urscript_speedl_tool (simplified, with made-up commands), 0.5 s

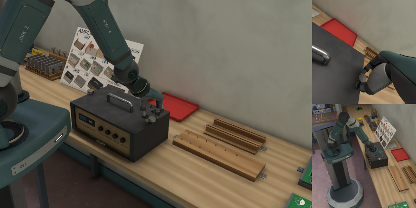R 13 580 968, 0 100 0, 81 0 59, 12, tips 14 28 124, 16 67 126, 6 44 71. Base. Camera 722, 2 48 88, 100 -5 0

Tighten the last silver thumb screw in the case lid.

speedl(in_tool([0.000, 0.000, -0.007, 0.00, 0.00, 0.00]), a=5)
rq_move(194)
set_thumb([-0.002, -0.019, 0.002])
set_index([0.000, 0.017, 0.000])
set_middle([0.000, 0.000, 0.006])
set_base([0.000, 0.000, 0.000])
